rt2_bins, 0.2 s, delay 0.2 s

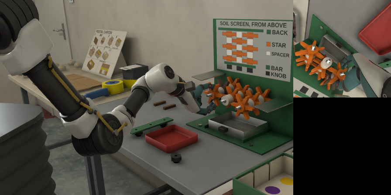R 596 -465 126, 82 -57 0, -1 -1 -100, 49, tips 15 14 124, 23 78 125, 7 79 125, -10 40 66, -21 39 59. Base. Camera -494 -660 480, 89 35 -30, 34 -94 -8

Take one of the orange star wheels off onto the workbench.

0 128 128 128 128 128 128 174 128 134 127 128 128 128 128 128 128 128 128 127 128 128 127 128 128 128
